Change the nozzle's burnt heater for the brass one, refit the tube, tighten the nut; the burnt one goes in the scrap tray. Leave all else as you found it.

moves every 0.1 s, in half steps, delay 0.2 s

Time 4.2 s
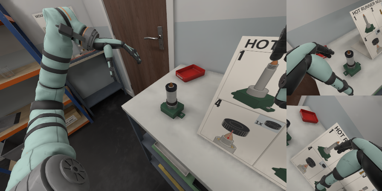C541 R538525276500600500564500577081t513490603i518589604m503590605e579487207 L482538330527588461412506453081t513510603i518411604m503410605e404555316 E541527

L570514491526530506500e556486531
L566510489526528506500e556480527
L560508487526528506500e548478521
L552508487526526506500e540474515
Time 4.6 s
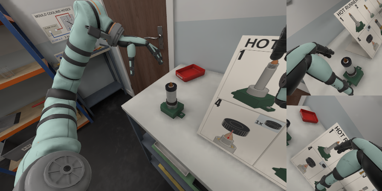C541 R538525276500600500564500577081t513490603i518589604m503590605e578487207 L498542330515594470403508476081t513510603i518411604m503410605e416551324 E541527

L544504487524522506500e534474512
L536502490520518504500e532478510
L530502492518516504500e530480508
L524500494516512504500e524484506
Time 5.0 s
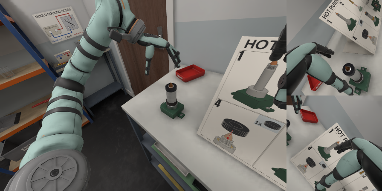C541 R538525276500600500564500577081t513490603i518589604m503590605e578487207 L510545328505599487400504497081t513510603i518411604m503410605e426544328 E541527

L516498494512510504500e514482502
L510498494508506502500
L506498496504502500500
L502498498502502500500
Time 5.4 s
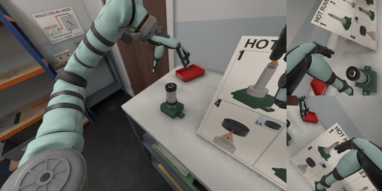C541 R538525276500600500564500577081t513490603i518589604m503590605e578487207 L515545327500600498400500507081t513510603i518411604m503410605e430539328 E541527

hold
L500496496
hold
hold
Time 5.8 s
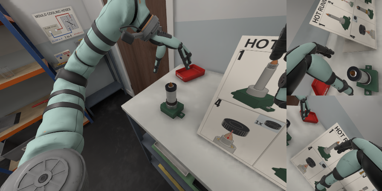C541 R538525276500600500564500577081t513490603i518589604m503590605e578487207 L516545327500600500400500509081t513510603i518411604m503410605e431539329 E541527

hold
L500494496
L500494494
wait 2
L498518496t500498501i500502501m500502500
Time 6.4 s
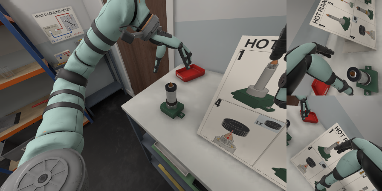C541 R538525276500600500564500577081t513490603i518589604m503590605e578487207 L516545327500600500400500509081t513510603i518411604m503410605e431539329 E541527

L496540494500498500500t500493501i500507501m500508500
L496552496t500489501i500511501m500512500
L498556496t500488500i500512500m500512500
L498550496t500488500i500511500m500512500
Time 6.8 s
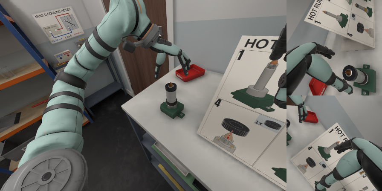C541 R538525276500600500564500577081t513490603i518589604m503590605e578487207 L515551327500600500400500508077t513506604i518416606m503415605e429541328 E541527

L500538496t500497500i500501500m500502500
L500520496t500484500i500510500m500507500
Lt500496500i500504500m500504500
Lt500489499i500506499
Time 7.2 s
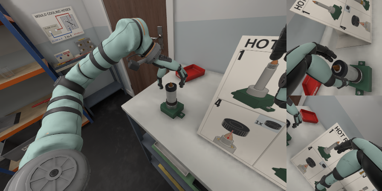C541 R538525276500600500564500577081t513490603i518589604m503590605e578487207 L515562326500600500400500508056t513495605i518426606m504426605e425546328 E541527

Lt500503500i500499500
Lt500499500i500502500m500503500
Lt500502500i500508500m500508500
L500496498500498500500i500512500m500512500
Lt500496500i500502500m500501500
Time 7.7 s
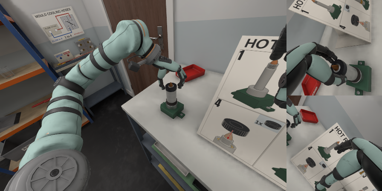C541 R538525276500600500564500577081t513490603i518589604m503590605e578487207 L515562326500600500400500508043t513488605i518433605m504432605e425546328 E541527

L500498498502498500500t501484498i500505499m500501499
Lt502473493i499512496m500504497
Li499513496m500506498
Lt501476493i499515496
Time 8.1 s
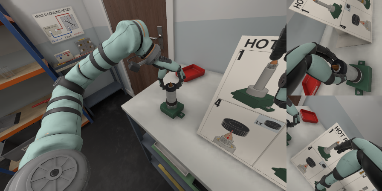C541 R538525276500600500564500577081t513490603i518589604m503590605e578487207 L515562327500600500400500506033t513484605i518439605m504438605e425546327 E541527

L502496498500502500500t501475492i499517495m500507498
Lt502472490i499519494m500508498
L502496500500494500500
L502496498500458500500m501507498
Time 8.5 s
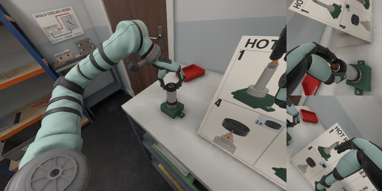C541 R538525276500600500564500577081t513490603i518589604m503590605e578487207 L515562327500600500400500507031t514482604i517439605m503439604e425546328 E541527

L502496498500418500500t501472490
L502496498500402500500
L502496498502398500500
L502496498500398500500
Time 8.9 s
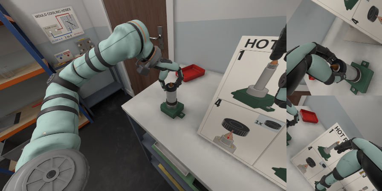C541 R538525276500600500564500577081t513490603i518589604m503590605e578487207 L515562327499600500406499466030t514482604i517439605m503439604e423542327 E541527

L502496498500398498500
L502496498502398498500
L500496498502404500500
L500494498502440500500
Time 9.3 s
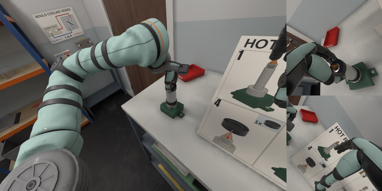C541 R538525276500600500564500577081t513490603i518589604m503590605e578487207 L515562327500600499457500410031t513482604i517439605m504438604e433533328 E541527

hold
hold
Lt503479494i500514497m500506498
Lt502484496i500510498m500504499
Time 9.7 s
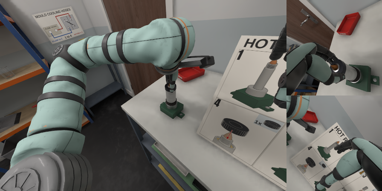C541 R538525276500600500564500577081t513490603i518589604m503590605e578487207 L515562327500600501492501400031t512482604i517439605m504438605e442524327 E541527

Lt500495499i500504499m500501499
Lt499500500i499500500m500499500
Lt500501500i499499500m500499500
Lt500501500i499498500m500498500
Lt500501500i500498500m500498500
Lt500506500i500494500m500494500
Lt500513499i500488500m500489500
Lt501512500
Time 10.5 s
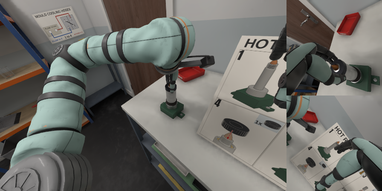C541 R538525276500600500564500577081t513490603i518589604m503590605e578487207 L515562327500600501492501400037t512485604i517436605m503436605e443524327 E541527

Lt501507500i500494500
hold
Lm500500501
L502498500
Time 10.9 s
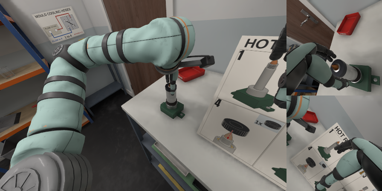C541 R538525276500600500564500577081t513490603i518589604m503590605e578487207 L515562327500600501492501400059t513497604i517425605m503425605e443524327 E541527

L516498520500504500500
L531498540500508500500
L529498542500510500500
L516498536500510500500t500497500
L500498534502510500500t498494501
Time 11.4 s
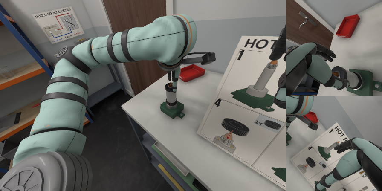C541 R538525276500600500564500577081t513490603i518589604m503590605e578487207 L519562331500600500489500401062t513499604i517425605m503425606e445526328 E541527

L486496530502510498500
L472496518500510498500t493493501e468522500
L464496505500512500500t490495500e464518499
L464498489502512500500t488501499
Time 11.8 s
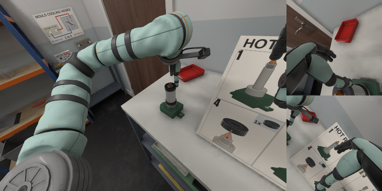C541 R538525276500600500564500577081t513490603i518589604m503590605e577487207 L520562339500600500482500402060t520498605i517425605m503425606e442530329 E541527

L472498474502512500500t488507499
L487498462500512500500t492511499
L503498458500512500500t497513499
L520496464500510500500t502512499
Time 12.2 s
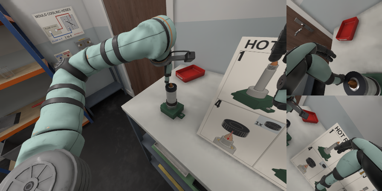C541 R538525276500600500564500577081t513490603i518589604m503590605e578487207 L514562338500600500474500403048t509486604i517425605m503425606e435532328 E541527

L532496474500510500500t505510500
L538496485500510500500t508506500
L538496501500510500500t510501501
L532496518500510500500t510497501
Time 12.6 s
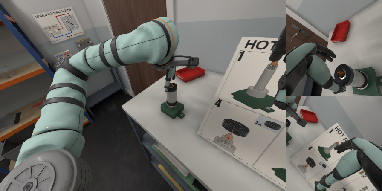C541 R538525276500600500564500577081t513490603i518589604m503590605e579487207 L517563332500600500466500406063t503501603i517425605m503425606e438532329 E541527

L520496528500510500500t507493501
L504498532502510500500t503492501
L488496528502510498500t499492501
L474496518500510498500t495493500
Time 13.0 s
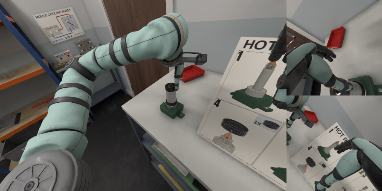C541 R538525277500600500564500577081t513490603i518589604m503590605e578487208 L524562335499600499459499409066t517503604i517425605m503425606e442535331 E541527

L466496508502510500500t491495500
L464498493502512500500t488500500
L468498476500512500500t487507500
L479500464500512500500t488515500
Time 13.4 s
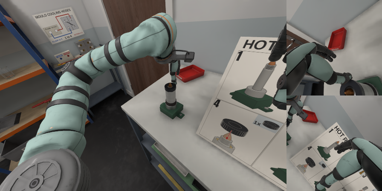C541 R538525276500600500564500577081t513490603i518589604m503590605e578487207 L520562339500600500453500412050t523488604i517425605m503425606e436536330 E541527

L495500456500512500500t493521500
L515498458500510500500t500521500
L532496466500510500500t505515500
L538496482500510500500t508508500
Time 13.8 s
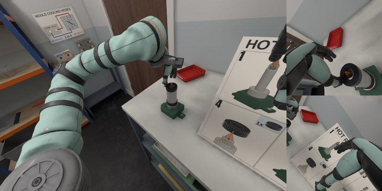C541 R538525276500600500564500577081t513490603i518589604m503590605e579487207 L516562334500600500446500416053t504490603i517425605m503425606e432536328 E541527

L538496499500510500500t510502501
L530498514500510500500t509497501e530522510
L522498524500510500500t506493501
L506496530502510500500t501491501
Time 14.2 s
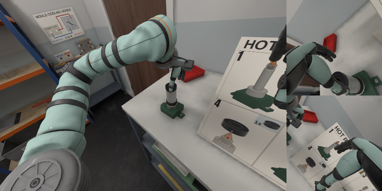C541 R538525276500600500564500577081t513490603i518589604m503590605e578487208 L523562331500600500439500421070t510508603i517425605m503425606e439537331 E541527

L492496530502510498500t497490501
L476496522502510500500t495492501
L464496513502512500500t491494500
L462498497500512500500t488501500
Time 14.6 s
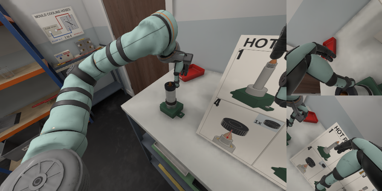C541 R538524276500600500564500577081t513490603i518589604m503590605e577487207 L525561336500600500434500425063t525500604i517425605m503425606e438540331 E541527

L464500482500512500500t486509500
L474500466502512500500t485518501
L489500456500512500500t488525500
L507500454500512500500t496528500
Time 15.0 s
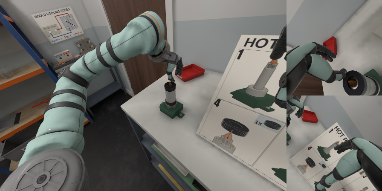C541 R538524276500600500564500577081t513490603i518589604m503590605e577487207 L519561336500600500429500430039t517477603i517425605m503425606e431539328 E541527

L526498460500512500500t502521499
L538496478500510500500t507511499
L538498496500510500500t510503501
L532498512500510500500t510497501
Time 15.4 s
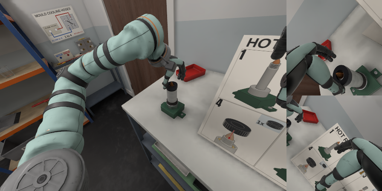C541 R538524276500600500564500577081t513490603i518589604m503590605e579487207 L520561329500600500423500437067t501504602i517425605m503425606e433540329 E541527

L522498524500510500500t508491502
L508498530502510498500t502487501
L494498532502510498500t496487501
L478498528502510500500t490491501
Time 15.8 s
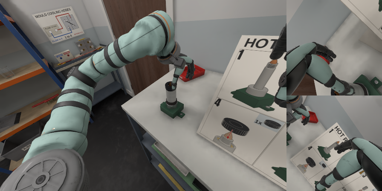C541 R538524276500600500564500577081t513490603i518589604m503590605e578487208 L527561330499600499418499443072t519510602i517425605m503425606e439542331 E541527

L466498518502512500500t485495501
L460500503502512500500t484502500
L460502485500512500500t485510500
L470502468500512500500t488518500
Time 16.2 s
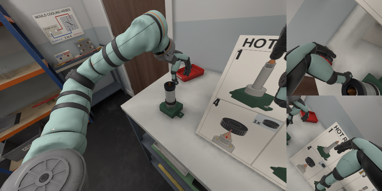C541 R538524276500600500564500577081t513490603i518589604m503590605e577487207 L524560335500600500414500448048t524486603i517425605m503425606e434543331 E541527

L485500458500512498500t495522501e490510498
L505498456500512498500t501518500
L522496460502510500500t506510500
L534496476500510502500t510503501
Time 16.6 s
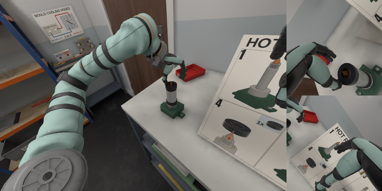C541 R538524276500600499564500577081t513490603i518589604m503590605e578487206 L519561330500600500410500456056t501493602i517425605m503425606e430543328 E541527

L538496492500510500500t513497502
L536498508500508500500t510491501
L526498522500510500500
L510498530500510500500t498494500
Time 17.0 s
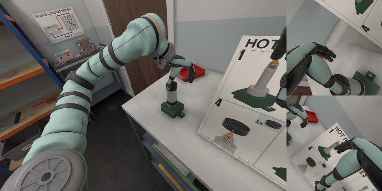C541 R538524276500600500564500577081t513490603i518589604m503590605e579487207 L525561326500600500407500463069t513507603i517425605m503425606e436545331 E541527

L492498532502510498500t495496501
L476498524502512498500
L466498514502512500500t492504500
L464500499502510500500t492508500
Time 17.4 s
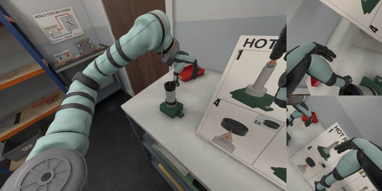C541 R538525276500600500564500577081t513490603i518589604m503590605e577487207 L528561331500600500405500469055t520493603i517425605m503425606e438547332 E541527

L462500483500510500500t495512500
L456498465500510500500t500513500
L455496455500510500500t505510500
L472496468500506500500t506504500
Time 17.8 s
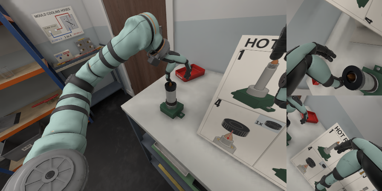C541 R538524276500600500564500577081t513490603i518589604m503590605e578487207 L521561332500600500403500477053t506491603i517425605m503425606e432547329 E541527

Lt504499501
L500498498t502497501
hold
hold
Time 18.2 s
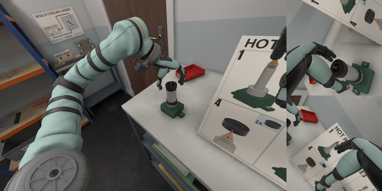C541 R538524276500600500564500577081t513490603i518589604m503590605e578487207 L515561327500600500402500482062t512500603i517425605m503425606e425545328 E541527

hold
L498494496
hold
hold
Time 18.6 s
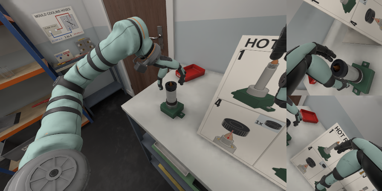C541 R538524276500600500564500577081t513490603i518589604m503590605e578487207 L515561327500600500402500482060t512497604i517425605m503425606e425545327 E541527

hold
hold
hold
L498496496t500493500i500506500m500506499
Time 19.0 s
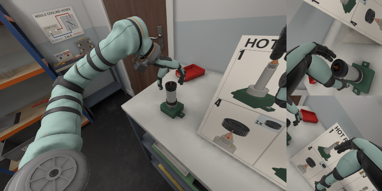C541 R538524276500600500564500577081t513490603i518589604m503590605e578487207 L515561327500600500402500482060t512497604i517425605m503425606e425545327 E541527

L498496496500498500500t500487500i500511500m500511499
L500494496500496500500t500487500i500512500m500512500
Lt500488500i500512500m500512500
Lt500496500i500505500m500504500
Lt501497500m500500499
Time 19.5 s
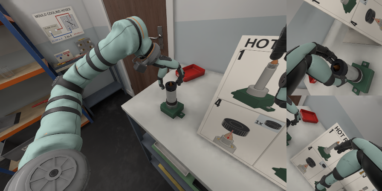C541 R538524276500600500564500577081t513490603i518589604m503590605e578487207 L515560326500600500402500480040t512487604i517434605m503435605e424545327 E541527

Lt501489498i500506499m500502499
L498498498500502500500t502482496i500510498m500504499
hold
L500496496500496500500t501482495i500514496m500508498
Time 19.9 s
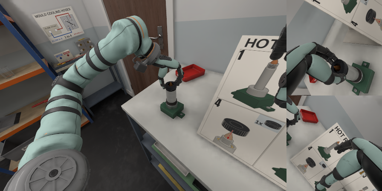C541 R538524276500600500564500577081t513490603i518589604m503590605e578487207 L515560326500600500402500480033t513483604i517438606m503437605e425545327 E541527

L500496496500458500500t501482496i500514497m501509498
L500496496500418500500e516470502
L500496494502402500500
L502494496502406500500
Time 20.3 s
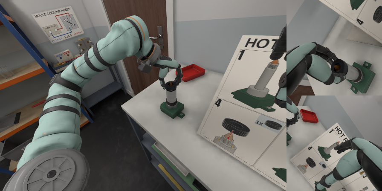C541 R538524276500600500564500577081t513490603i518589604m503590605e578487207 L515560326500600499409499460032t512482604i518438605m503438605e424543327 E541527

L500480496502448500500
L500462496502494500500
L500448502500518500500
L502446510500528500500
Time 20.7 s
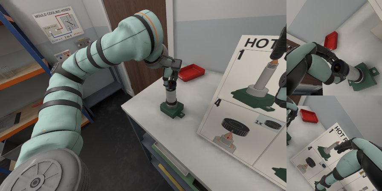C541 R538524276500600500564500577081t513490603i518589604m503590605e578487207 L515558326500600500440500420032t512483604i518439605m504438605e431534328 E541527

L508462526500532500500t503481495m500506499
L513484544500532500500
L515508560500532500500
L515524568502534500500
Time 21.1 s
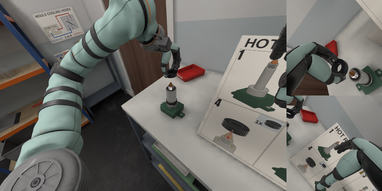C541 R538524276500600500564500577081t513490603i518589604m503590605e578487207 L516549331500600500424500435031t512483604i519439605m504440605e431534328 E541527

L515532568502534500500e516558512
L513538560502534500500
L511550544502534498500
L508562526502532498500
